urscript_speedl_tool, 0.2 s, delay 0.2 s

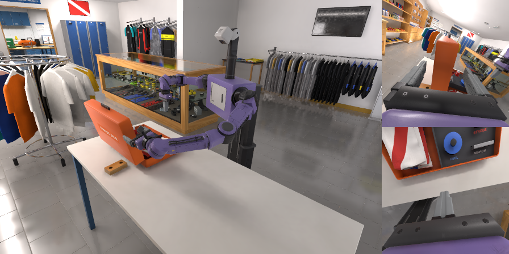R -172 534 1488, 0 100 0, -68 0 74, 0. L -279 484 979, -70 0 72, 69 -24 68, 89. Base. Camera 776, 1 41 91, 100 -2 0

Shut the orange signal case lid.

speedl(in_tool([0.000, 0.000, 0.000, 0.00, 0.00, 0.00]), a=5) # right
rq_move(255) # right
speedl(in_tool([0.000, 0.000, 0.036, 0.00, 0.00, 0.00]), a=5) # left
rq_move(13) # left
set_base([0.000, 0.000, 0.00])
